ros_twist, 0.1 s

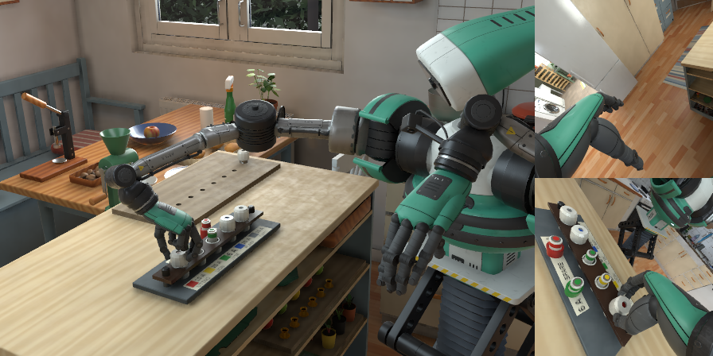R 462 -439 70, -1 -1 -100, -78 63 0, 30, tips 15 24 124, 24 68 125, 6 70 125, -10 43 56, -22 41 51. L 443 171 298, 0 0 -100, -100 0 0, 96, tips 15 12 123, 21 -106 124, 4 -106 125, -13 -107 122, -28 -104 102. Base. Camera 1086 639 747, -59 -72 -38, -77 64 -2

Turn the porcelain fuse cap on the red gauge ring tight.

right_twist: {linear: {x: -0.003, y: 0.004, z: -0.003}, angular: {x: -0.04, y: 0.00, z: -2.06}}
right_gripper: {position: 0.015}
right_thumb: {thumb_x: 0.000, thumb_y: 0.000, thumb_z: 0.000}
right_index: {index_x: 0.000, index_y: 0.000, index_z: 0.000}
right_middle: {middle_x: 0.000, middle_y: 0.000, middle_z: 0.000}
right_ring: {ring_x: 0.000, ring_y: 0.000, ring_z: 0.000}
right_little: {little_x: 0.000, little_y: 0.000, little_z: 0.000}
left_twist: {linear: {x: 0.000, y: 0.000, z: 0.000}, angular: {x: 0.00, y: 0.00, z: 0.00}}
left_gripper: {position: 0.096}
left_thumb: {thumb_x: 0.000, thumb_y: 0.000, thumb_z: 0.000}
left_index: {index_x: 0.000, index_y: 0.000, index_z: 0.000}
left_middle: {middle_x: 0.000, middle_y: 0.000, middle_z: 0.000}
left_ring: {ring_x: 0.000, ring_y: 0.000, ring_z: 0.000}
left_little: {little_x: 0.000, little_y: 0.000, little_z: 0.000}
cmd_vel: {linear: {x: 0.000, y: 0.000}, angular: {z: 0.00}}
